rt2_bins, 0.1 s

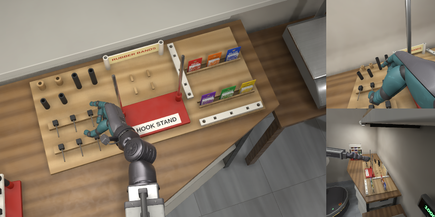R 711 -57 147, 43 69 -59, 87 -50 5, 47, tips 15 3 122, 15 92 121, 6 37 87, -9 31 78, -19 32 71. Camera 230 -79 1324, 33 -15 -93, -39 -92 1

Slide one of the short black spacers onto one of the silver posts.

0 134 132 125 125 130 127 158 128 130 128 128 126 128 128 128 128 128 128 128 128 128 128
